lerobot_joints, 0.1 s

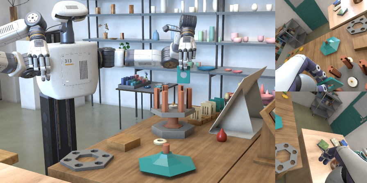R joints 127 69 -91 123 -96 101 -110, 452 -312 319, 0 0 -100, 93 -36 0, 67, tips 15 6 124, 24 88 125, 7 88 126, -10 41 66, -21 39 59. L joints 85 51 -48 84 92 -91 -15, 592 285 304, 1 -1 -100, -68 73 -1, 2, tips 15 -36 124, 24 -51 126, 6 -54 124, -10 -43 56, -22 -42 51. Torso joints 610. Base. Camera 1775 -895 547, -77 60 -21, 62 79 -2
{"right_j1.pos": 126.6, "right_j2.pos": 68.8, "right_j3.pos": -90.6, "right_j4.pos": 122.6, "right_j5.pos": -96.4, "right_j6.pos": 100.6, "right_j7.pos": -109.6, "right_grip.pos": 70, "right_thumb_x.pos": 14.8, "right_thumb_y.pos": 5.7, "right_thumb_z.pos": 124.1, "right_index_x.pos": 23.9, "right_index_y.pos": 88.3, "right_index_z.pos": 125.2, "right_middle_x.pos": 6.5, "right_middle_y.pos": 87.9, "right_middle_z.pos": 125.6, "right_ring_x.pos": -9.5, "right_ring_y.pos": 40.5, "right_ring_z.pos": 65.6, "right_little_x.pos": -20.9, "right_little_y.pos": 38.8, "right_little_z.pos": 59.5, "left_j1.pos": 85.3, "left_j2.pos": 50.8, "left_j3.pos": -48.1, "left_j4.pos": 83.6, "left_j5.pos": 92.4, "left_j6.pos": -91.4, "left_j7.pos": -14.7, "left_grip.pos": 2, "left_thumb_x.pos": 14.7, "left_thumb_y.pos": -35.7, "left_thumb_z.pos": 124.3, "left_index_x.pos": 23.9, "left_index_y.pos": -51.3, "left_index_z.pos": 125.6, "left_middle_x.pos": 5.8, "left_middle_y.pos": -53.5, "left_middle_z.pos": 124.4, "left_ring_x.pos": -9.9, "left_ring_y.pos": -42.5, "left_ring_z.pos": 55.8, "left_little_x.pos": -21.7, "left_little_y.pos": -41.7, "left_little_z.pos": 50.7, "t1.pos": 610.1, "forward.pos": 0.0, "left.pos": 0.0, "turn_left.pos": 0.0}

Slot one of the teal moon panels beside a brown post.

{"right_j1.pos": 126.5, "right_j2.pos": 69.0, "right_j3.pos": -90.6, "right_j4.pos": 122.9, "right_j5.pos": -96.4, "right_j6.pos": 100.5, "right_j7.pos": -109.5, "right_grip.pos": 71, "right_thumb_x.pos": 14.9, "right_thumb_y.pos": 5.5, "right_thumb_z.pos": 124.1, "right_index_x.pos": 23.9, "right_index_y.pos": 88.5, "right_index_z.pos": 125.2, "right_middle_x.pos": 6.5, "right_middle_y.pos": 87.9, "right_middle_z.pos": 125.2, "right_ring_x.pos": -9.6, "right_ring_y.pos": 40.6, "right_ring_z.pos": 65.6, "right_little_x.pos": -20.6, "right_little_y.pos": 38.7, "right_little_z.pos": 59.5, "left_j1.pos": 86.3, "left_j2.pos": 46.8, "left_j3.pos": -51.4, "left_j4.pos": 86.3, "left_j5.pos": 87.8, "left_j6.pos": -87.7, "left_j7.pos": -5.1, "left_grip.pos": 0, "left_thumb_x.pos": 16.1, "left_thumb_y.pos": -46.6, "left_thumb_z.pos": 120.9, "left_index_x.pos": 22.0, "left_index_y.pos": -44.2, "left_index_z.pos": 122.9, "left_middle_x.pos": 5.6, "left_middle_y.pos": -50.2, "left_middle_z.pos": 123.5, "left_ring_x.pos": -10.4, "left_ring_y.pos": -42.1, "left_ring_z.pos": 56.0, "left_little_x.pos": -21.3, "left_little_y.pos": -41.7, "left_little_z.pos": 50.7, "t1.pos": 611.5, "forward.pos": 0.0, "left.pos": 0.0, "turn_left.pos": 0.0}
